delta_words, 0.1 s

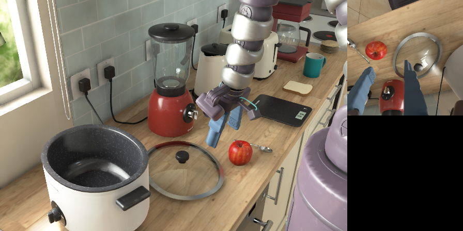R 121 647 931, -19 97 15, -66 -1 -75, 97. Camera 761, 0 52 86, 100 -1 0

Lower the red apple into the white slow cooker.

R right 42 down 2 away 4 tipnear 2 cw 1 tipright 2 open 5
